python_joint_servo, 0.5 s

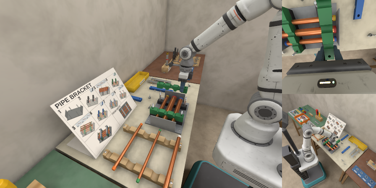R joints 4 7 127 -1 46 -17, 440 -28 141, 0 -1 -100, 24 -97 1, 30. Torso joints 491. Base. Camera 185 661 558, 55 -63 -54, -77 -64 -4
arm.servo_j([0.066, 0.124, 2.211, -0.016, 0.801, -0.297])
arm.gripper.move(0.030)
torso.move(0.491)
base.move(0.000, 0.000, 0.000)

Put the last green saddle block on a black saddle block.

arm.servo_j([0.016, 0.096, 2.290, -0.010, 0.753, -0.251])
arm.gripper.move(0.000)
